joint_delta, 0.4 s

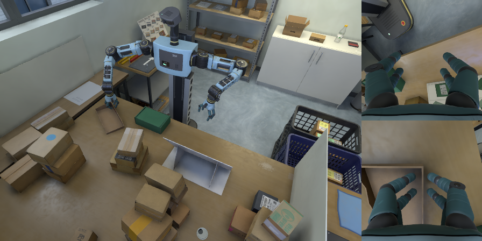R joints 65 68 -89 95 75 -76 -114, 429 -393 39, -9 -11 -99, -81 58 0, 22, tips 18 -19 131, 19 19 131, -19 19 131, -19 -19 131. L joints 92 102 -101 126 93 -79 -97, 327 373 161, 0 -17 -99, 50 85 -15, 81, tips 19 49 131, 19 -49 131, -19 -49 131, -19 49 131. Torso joints 687. Base. Camera 1391 591 1186, -65 -25 -72, -39 92 3

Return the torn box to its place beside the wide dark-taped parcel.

R499500500500499502501488t500507500i500493500m500494500r500506500 L500500500500500500500501t500500500i500500500m500500500r500500500 B500500500
